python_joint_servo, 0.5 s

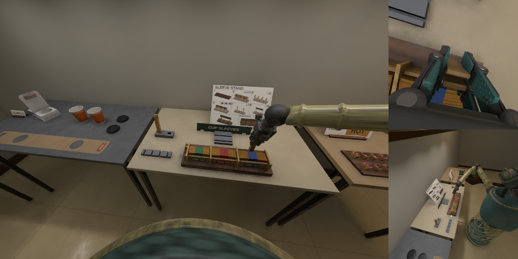R joints 130 57 44 126 82 61 -111, 658 -279 930, 32 -1 -95, -3 -100 0, 23. Torso joints 587. Base. Camera 134 7 1443, 75 7 -66, 9 -100 0
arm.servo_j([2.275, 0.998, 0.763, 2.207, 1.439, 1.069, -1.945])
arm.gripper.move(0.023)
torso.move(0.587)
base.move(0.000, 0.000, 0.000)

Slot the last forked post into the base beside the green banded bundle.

arm.servo_j([2.278, 0.998, 0.765, 2.207, 1.444, 1.071, -1.948])
arm.gripper.move(0.042)
